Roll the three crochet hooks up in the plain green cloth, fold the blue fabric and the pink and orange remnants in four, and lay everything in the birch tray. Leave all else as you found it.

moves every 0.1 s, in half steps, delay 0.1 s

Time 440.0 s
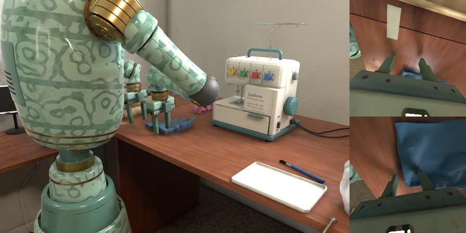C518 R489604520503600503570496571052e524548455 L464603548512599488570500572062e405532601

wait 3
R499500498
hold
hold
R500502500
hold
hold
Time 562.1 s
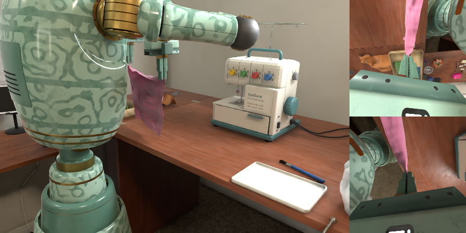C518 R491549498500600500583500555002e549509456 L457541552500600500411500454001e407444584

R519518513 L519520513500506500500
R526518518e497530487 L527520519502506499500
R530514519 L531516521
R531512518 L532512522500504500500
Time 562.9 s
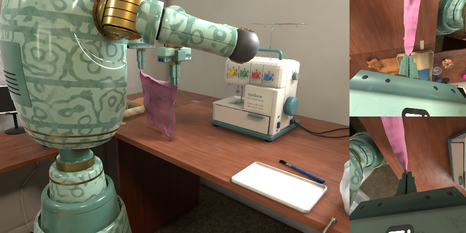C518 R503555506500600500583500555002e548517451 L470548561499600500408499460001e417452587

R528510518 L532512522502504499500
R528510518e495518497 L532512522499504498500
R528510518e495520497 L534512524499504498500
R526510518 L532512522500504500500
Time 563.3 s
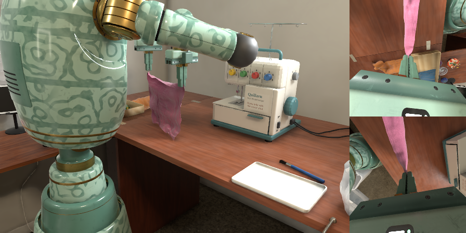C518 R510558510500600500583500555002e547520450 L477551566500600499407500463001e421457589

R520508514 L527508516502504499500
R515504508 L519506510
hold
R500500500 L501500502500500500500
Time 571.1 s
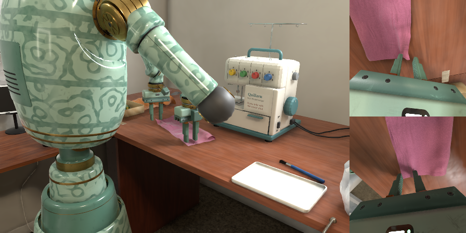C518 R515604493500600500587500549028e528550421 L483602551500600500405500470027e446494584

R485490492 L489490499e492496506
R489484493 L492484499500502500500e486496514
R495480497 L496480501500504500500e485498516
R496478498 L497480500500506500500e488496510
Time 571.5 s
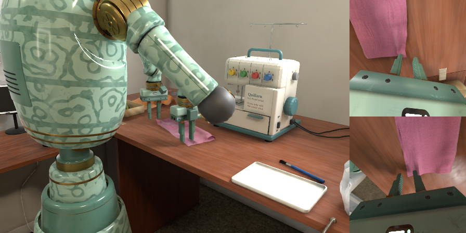C518 R512602492500600500587500549028e529549421 L481600551500600500404500471027e444493586

R499476498 L500478500e491490505
R497476500 L499478498500504500500
R497478500 L500478500500504500500
R499478498 L498478501500504500500
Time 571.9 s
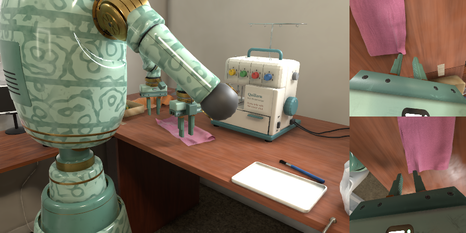C518 R512597492500600500587500549028e531547421 L481595551500600500403500475027e442490587

R499476498 L498478501500504500500
R497476500 L500478500500506500500
R497476500 L500478500
R499478498 L500480500500504500500
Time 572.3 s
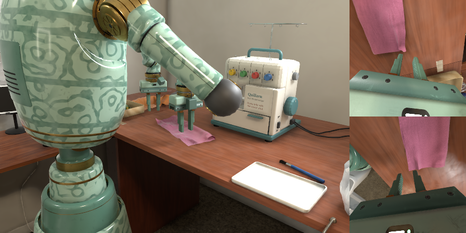C518 R511592492500600500587500549028e533544422 L481590551500600500402500478027e441487588

R499482498 L500484500
R497486500e504502505 L499488498500502500500
L497492500
R500498500
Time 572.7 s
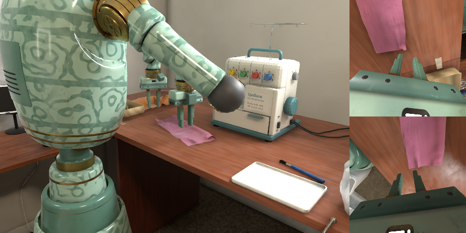C518 R511588491500600500587500549028e534544423 L481587551500600500402500480027e440485588

hold
L500500500
hold
hold
R498500504500504500527 L498498504500508500518
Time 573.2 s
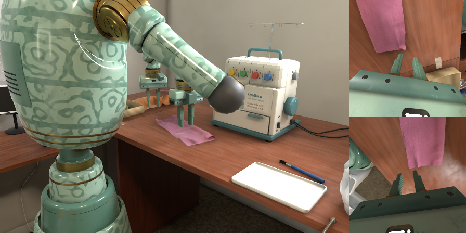C518 R511588491500600500587500549028e534544423 L481587551500600500402500480027e440485588

R496500511500510500500 L495496510500518500500
R494498518502516499500 L495496515500528500500
R493496522502518499500 L493496519500532500500
R493496522500520500500 L493494522500534500500
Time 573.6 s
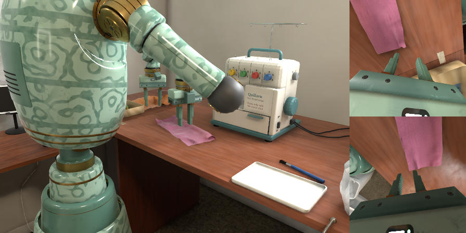C518 R510588495500600500592500540042e534544427 L480586554500600500400500498045e437486590

R493498522500522500500 L493494522500536500500
R494498524500520500500 L493494519500536500500
R494496524500520500500 L493494519500536500500e476514518
R493498522500520500500 L493494522500536500500e467522523
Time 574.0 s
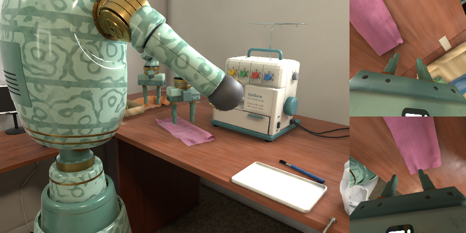C518 R509588500500600499597500525055e535544433 L479585559500600500403500524045e432487594

R493498522502520499500 L493494522500536500500e472520519
R493496522502520499500 L491494521500536500500
R494498521501522502500 L493494519500534500500
R494496524501522502500 L494494521500534500500
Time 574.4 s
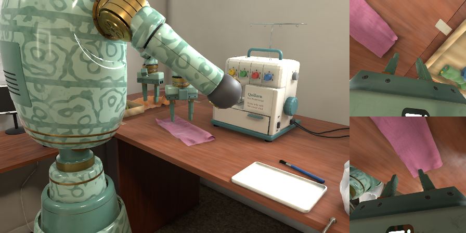C518 R508587505500600500599500510055e535544438 L477584563500600500413500549045e427490598

R493498522500520500500 L494496521500536500500
R494498524502520499500 L494496521500536500500
R494500524502520499500 L494496518500534500500
R491500523500520500500 L494496518500536500500
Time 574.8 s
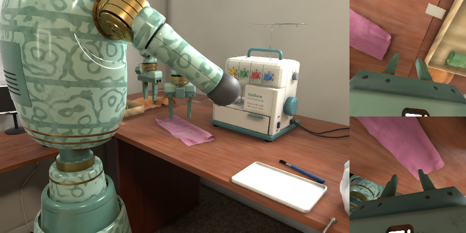C518 R506587510500600500600500495055e535544444 L476583568500600500429500571045e423491600

R493498522500520500500 L496496520500536500500
R494500524500520500500e494506524 L496496520500536500500
R492500525503520500500 L496496517500534500500
R491500526503520500500 L497498515500534500500
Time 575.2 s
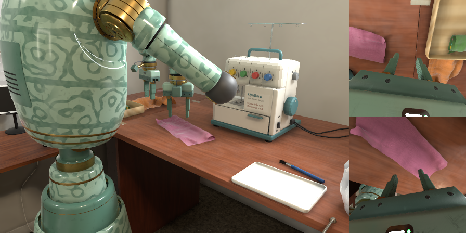C518 R505587515500600500598500480055e534545450 L475583572500600499450501587045e419492601

R491500526500520500500 L499498517500536500500
R492502528500520500500 L497498515500536500500
R492502528500518500500 L497498515500534500500
R491502526502518499500 L499498514502536499500
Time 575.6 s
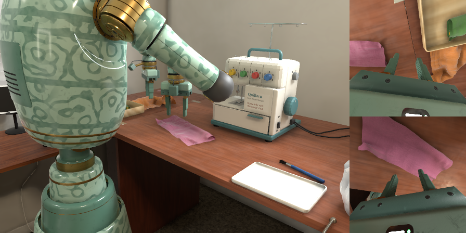C518 R503588521500600499594500465055e533545456 L475582575500600499475501597045e417494602

R489502528502518499500 L499500514502536499500
R491504529501518502500 L499500514500534500500
R489504530501518502500 L500500513500534500500
R491504529502518499500 L500500513500536500500
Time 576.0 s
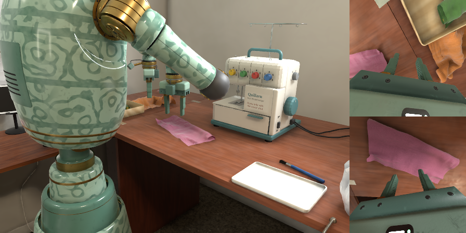C518 R501589527500600500588500453055e531545462 L475582578500600500501500600045e415495603

R491504529502518499500 L500500513500536500500
R489506530500518500500e481508527 L500500513500536500500
R489506530500518500500 L500500513500536500500
R491506529500518500500 L500502513500534500500
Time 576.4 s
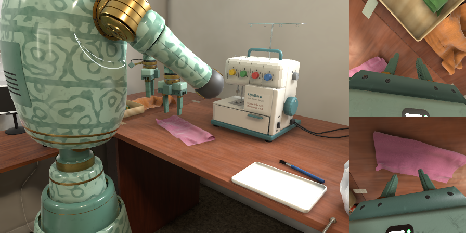C518 R499590533500600499582500443055e529545466 L475583581500600500525500597045e414497603

R491504529503518500500 L502502512500534500500
R489504530503518500500 L502502512500536500500
R489506530500518500500 L502500512500536500500
R489506530500518500500 L500500513502536499500
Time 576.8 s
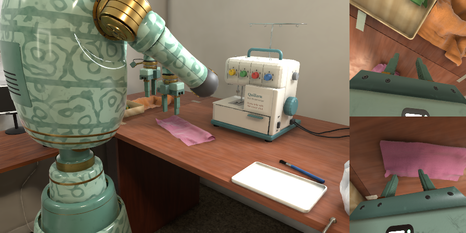C518 R497592540500600499572500431055e524545474 L476583584500600500552501585045e413499604

R491504529502518499500 L500502513502536499500
R491504529502520499500 L502502512500536500500
R491506529502520499500 L503500510500534500500
R491506529501518502500 L502502512500534500500
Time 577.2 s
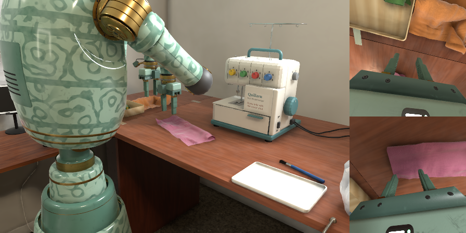C518 R495593547500600499561499421055e521545479 L476584587500600500573500568045e412501604

R491504529501516502500 L501502510500534500500
R492502525502514499500 L499500508500528500500e500498500
R493502516502510499500 L501500507500518500500
L501498504500510500500
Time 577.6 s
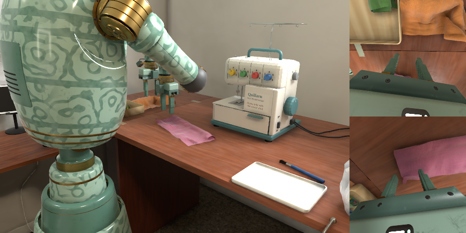C518 R493594552500600500553500415055e517544484 L476584589500600500585500552045e412501604

hold
R500498500
hold
R500500500500500500496
R498506504
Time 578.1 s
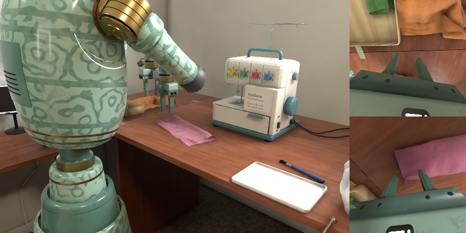C518 R493594552500600500553500415055e517544484 L477584589500600500586500551045e411501604

R495514507499500498496
R495522510496500498497
R498528513496500498500
R498530510
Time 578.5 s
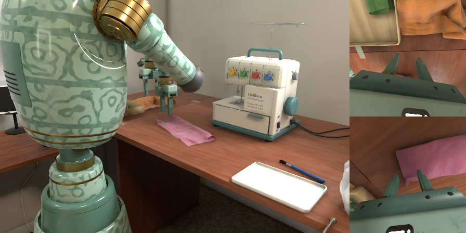C518 R492598554501600498552498415048e514545486 L477584589500600500586500551045e411501604

R498532504499500498500
R498526501
R500518500
R500508500
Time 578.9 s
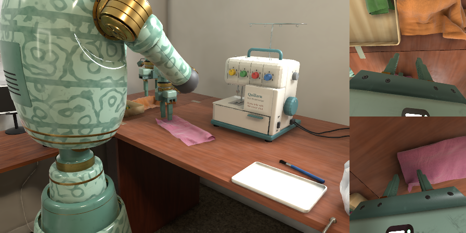C518 R492604555501600497552496415048e511547487 L477584589500600500586500551045e411501604

hold
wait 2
R499500498
R499502498
R499504498
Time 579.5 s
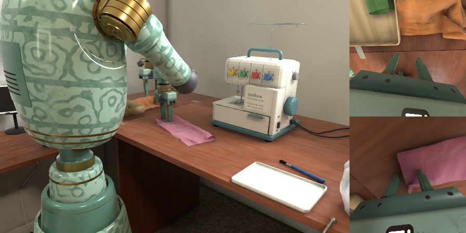C518 R492605555501600497552497415048e511547487 L477584589500600500586500551045e411501604

R500504500
R500502500
R500502500
R499504498
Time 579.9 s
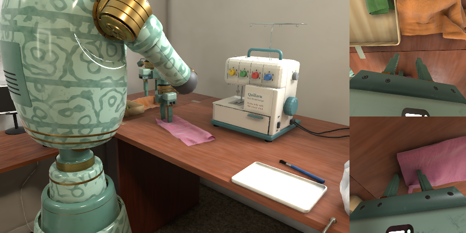C518 R492606556501600497552497415048e511547487 L477584589500600500586500551045e411501604

hold
hold
R502500499
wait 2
R500500500502500499496
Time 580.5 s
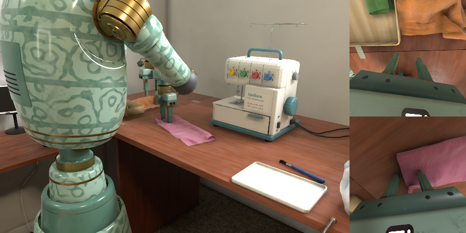C518 R492606555501600497552497415048e511547487 L476584589500600500586500551045e411501604

R500500497
R502500496500500500496
R502500496
R502500496500500500496
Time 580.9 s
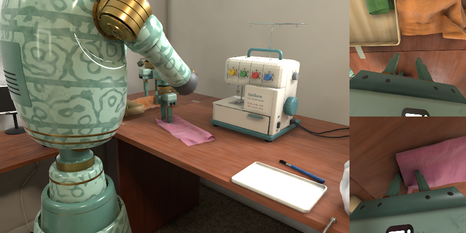C518 R492606555502600498553497415040e511547486 L477584589500600500586500551045e411501604

R502500496
R502500496500500500496
R502500493
R502500493500500500496
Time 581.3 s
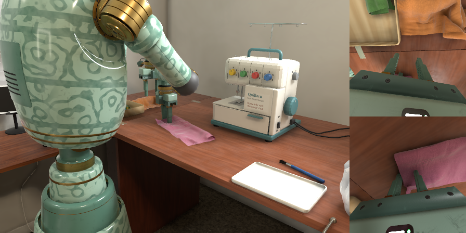C518 R493606554501600498552497415032e512548485 L477584589500600500586500551045e411501604

hold
R502502496499500498496
R502502496
R503502495500500500496
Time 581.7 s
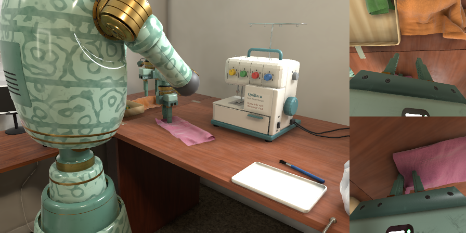C518 R493606554502600497552497415024e512548485 L476584589500600500586500551045e411501604

hold
R503504495500500500496
R503502495
R503502495500500500496
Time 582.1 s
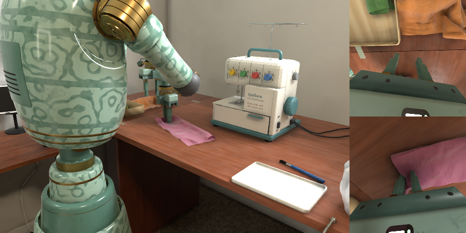C518 R494606553502600498552497415016e513548484 L476584589500600500586500551045e411501604

R503504495
R503504495500500500497
R503502495
R502502493499500498497
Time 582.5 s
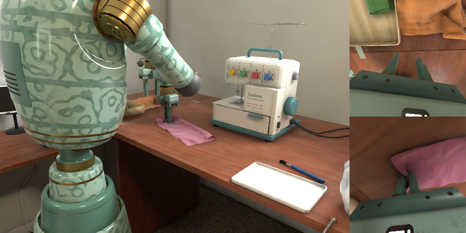C518 R494606552501600498552497415009e513548483 L476584589500600500586500551045e411501604

hold
R502502496500500500497
R503502495
hold
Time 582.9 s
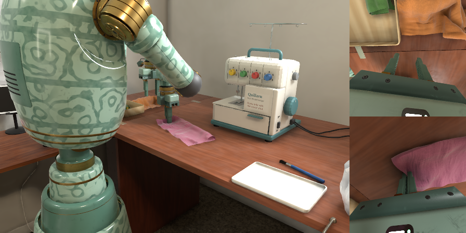C518 R495606551502600497552497415002e514548482 L476584589500600500586500551045e411501604

R502504496
hold
R500502497500500500506
hold
hold
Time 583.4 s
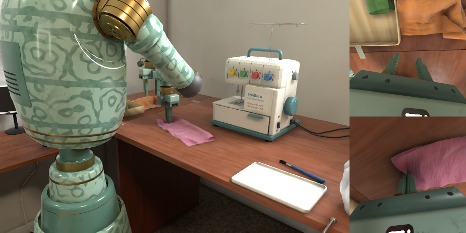C518 R495606551502600497552497415002e514549482 L476584589500600500586500551045e411501604

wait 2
R502494496
R503484495501502502500
R503470492504502502500
R505462488504502502500
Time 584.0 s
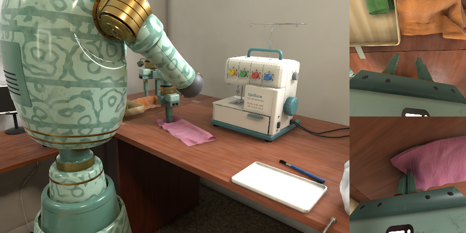C518 R495604550501600498552498414002e516548480 L477584589500600500586500551045e411501604

R508462485
R510464484501502502500
R510464481
R509466479
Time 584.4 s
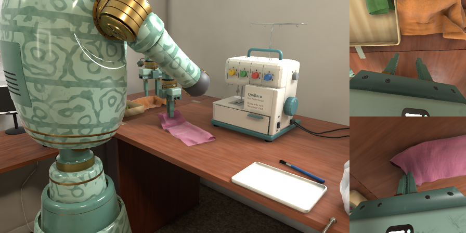C518 R497596547500600501551500414002e522546477 L477584589500600500586500551045e411501604

R510468475
R512468474
R512470474
R515474471
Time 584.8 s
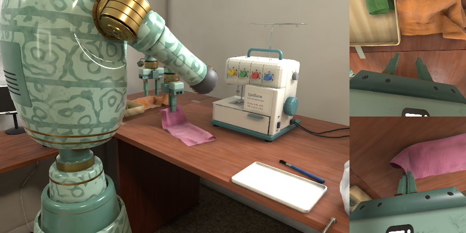C518 R500589542500600500551500414002e527542473 L477584589500600500586500551045e411501604

R517476470
R515478469
R516482466
R518484466e519494470
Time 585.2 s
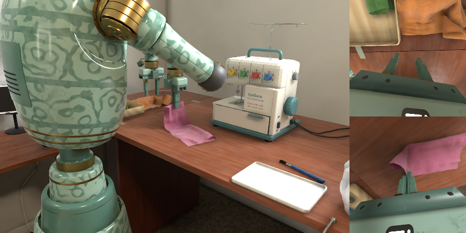C518 R503584535500600500551500414002e533539468 L477584589500600500586500551045e411501604

R518484466e517494470
R517484467
R512486474
R509490482
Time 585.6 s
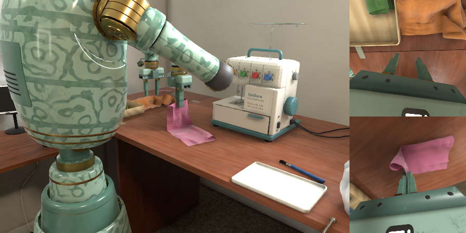C518 R507581528500600500551500414002e536538461 L477584589500600500586500551045e411501604

R505496490
hold
R499500498
hold
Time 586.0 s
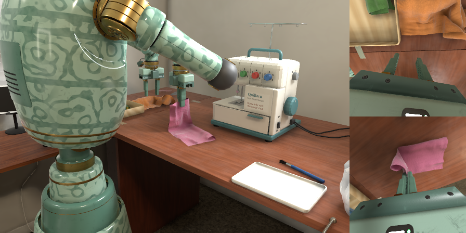C518 R508580526500600500551500414002e537537460 L477584589500600500586500551045e411501604

hold
hold
R502502493
R507504486
R512506477
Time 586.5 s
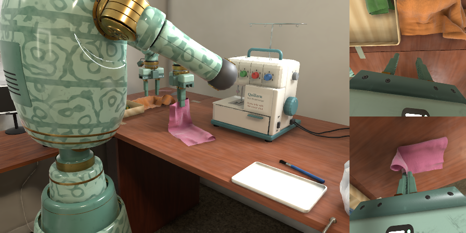C518 R508581526500600500551500414002e537537459 L477584589500600500586500551045e411501604

R514508473
R515510471
R515512471
R514510473
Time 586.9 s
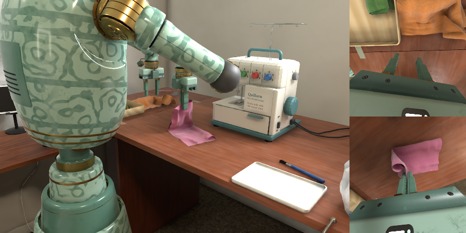C518 R512583520500600500551500414002e538538452 L477584589500600500586500551045e411501604

R514512470e498512467
R512514471
R514516473
R515516474
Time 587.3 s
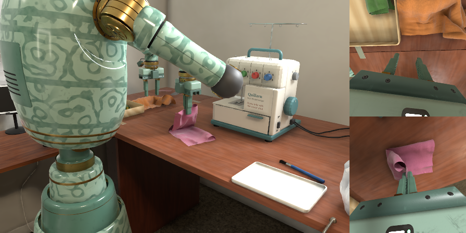C518 R515586514500600500551500414002e538540445 L477584589500600500586500551045e411501604

R513518476
R512520477
R509522477
R512522477
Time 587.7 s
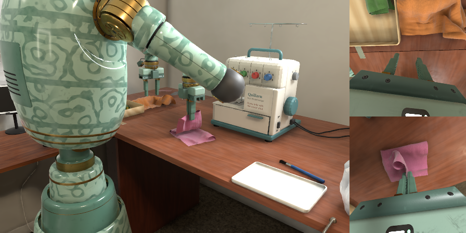C518 R517590509500600500551500414002e537542438 L477584589500600500586500551045e411501604

R510522478
R510524481
R509526482
R507528484
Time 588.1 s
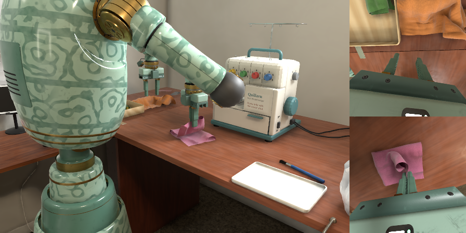C518 R520595505500600500551500414002e536544433 L477584589500600500586500551045e411501604

R508528485
R507522489
R502516493
R500506497
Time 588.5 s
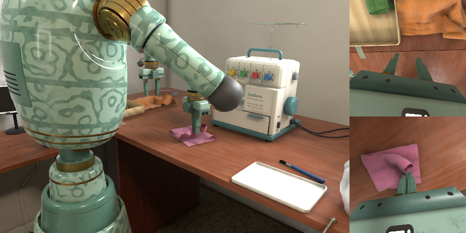C518 R521601502500600500550500414002e534545430 L477584589500600500586500551045e411501604

hold
hold
R500504497499500498528
R502508493e493508495
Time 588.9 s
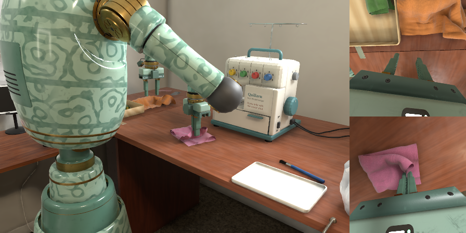C518 R521602502500600500550500414002e534545430 L477584589500600500586500551045e411501604

R505508488
R509506482
R510504481
R510502478
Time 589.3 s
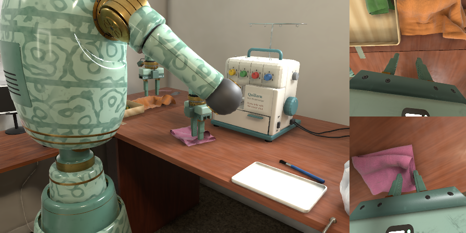C518 R523603498501600500550500414030e533545426 L477584589500600500586500551045e411501604

R512500480
R512498480
R509498479
R509498479498498501500
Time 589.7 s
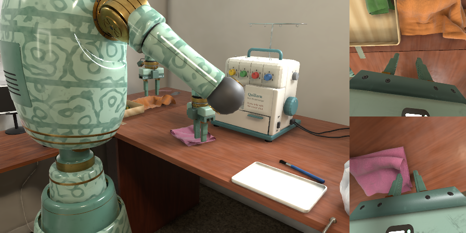C518 R526603494501600500550500414030e534543422 L477584589500600500586500551045e411501604

R509494482
R508488485500500500500
R505484488
R503480492
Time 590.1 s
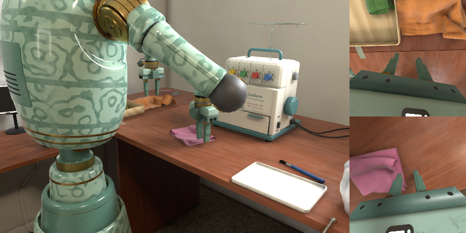C518 R527601491500600500551500414030e535541419 L477584589500600500586500551045e411501604

R503478495
R502476496
R500476497
R499476498
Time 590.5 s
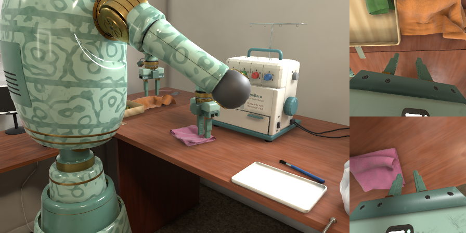C518 R528597490500600500551500414030e536538418 L477584589500600500586500551045e411501604

R499478498
R500478500
R500476500
R497476500
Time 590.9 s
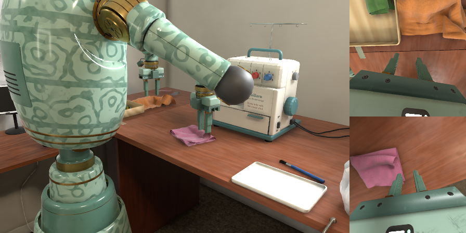C518 R528592490500600500551500414030e538536418 L477584589500600500586500551045e411501604

R500478500
R500478500
R500482500
R500488500
